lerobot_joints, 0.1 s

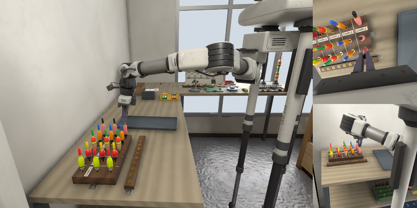R joints -55 106 101 90 80 71 -30, 825 109 129, 17 0 -99, -5 -100 -1, 8. Torso joints 617. Base. Camera 657 866 457, 2 -95 -32, -100 -2 -2
{"j1.pos": -55.2, "j2.pos": 105.6, "j3.pos": 101.2, "j4.pos": 90.0, "j5.pos": 79.5, "j6.pos": 71.0, "j7.pos": -30.4, "grip.pos": 7, "t1.pos": 616.8, "forward.pos": 0.0, "left.pos": 0.0, "turn_left.pos": 0.0}

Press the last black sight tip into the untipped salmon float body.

{"j1.pos": -55.1, "j2.pos": 104.1, "j3.pos": 101.5, "j4.pos": 90.0, "j5.pos": 81.1, "j6.pos": 70.7, "j7.pos": -30.7, "grip.pos": 0, "t1.pos": 616.8, "forward.pos": 0.1, "left.pos": 0.0, "turn_left.pos": 0.0}
